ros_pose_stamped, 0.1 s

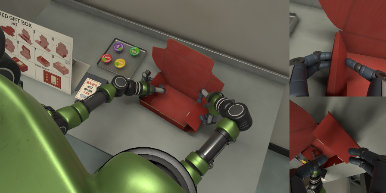R 543 -136 136, -3 38 -92, -59 -75 -29, 47, tips 0 -33 130, 12 31 131, -12 32 132. L 583 116 32, 76 -5 -65, 8 -98 17, 29, tips 0 25 129, 12 -20 130, -12 -23 130. Base. Camera 59 -251 1147, 34 30 -89, 62 -79 -2
right_pose: {position: {x: 0.5435, y: -0.1356, z: 0.1364}, orientation: {x: -0.934, y: 0.301, z: 0.075, w: 0.179}}
right_gripper: {position: 0.0473}
right_thumb: {thumb_x: 0.0000, thumb_y: -0.0328, thumb_z: 0.1298}
right_index: {index_x: 0.0115, index_y: 0.0312, index_z: 0.1312}
right_middle: {middle_x: -0.0115, middle_y: 0.0320, middle_z: 0.1315}
left_pose: {position: {x: 0.5826, y: 0.1162, z: 0.0315}, orientation: {x: 0.905, y: 0.072, z: 0.416, w: 0.059}}
left_gripper: {position: 0.0288}
left_thumb: {thumb_x: 0.0000, thumb_y: 0.0245, thumb_z: 0.1285}
left_index: {index_x: 0.0115, index_y: -0.0201, index_z: 0.1304}
left_middle: {middle_x: -0.0115, middle_y: -0.0228, middle_z: 0.1303}
base: {forward: 0.0000, left: 0.0000, turn_left: 0.000}

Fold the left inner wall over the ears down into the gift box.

right_pose: {position: {x: 0.5483, y: -0.1252, z: 0.1349}, orientation: {x: -0.960, y: 0.236, z: 0.020, w: 0.151}}
right_gripper: {position: 0.0481}
right_thumb: {thumb_x: 0.0000, thumb_y: -0.0334, thumb_z: 0.1296}
right_index: {index_x: 0.0115, index_y: 0.0316, index_z: 0.1311}
right_middle: {middle_x: -0.0115, middle_y: 0.0325, middle_z: 0.1312}
left_pose: {position: {x: 0.5786, y: 0.1133, z: 0.0174}, orientation: {x: 0.899, y: 0.077, z: 0.423, w: 0.080}}
left_gripper: {position: 0.0252}
left_thumb: {thumb_x: 0.0000, thumb_y: 0.0237, thumb_z: 0.1284}
left_index: {index_x: 0.0115, index_y: -0.0158, index_z: 0.1296}
left_middle: {middle_x: -0.0115, middle_y: -0.0192, middle_z: 0.1293}
base: {forward: -0.0002, left: 0.0000, turn_left: 0.000}
